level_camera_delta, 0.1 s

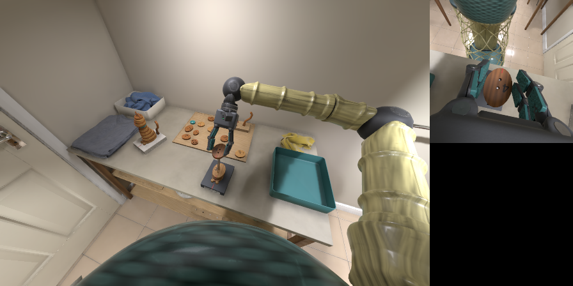R 16 427 376, -25 77 -59, -92 0 38, 57. Base. Head 4 46. Camera 658, 0 72 69, 100 0 0

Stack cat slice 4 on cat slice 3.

R500506500500500500490
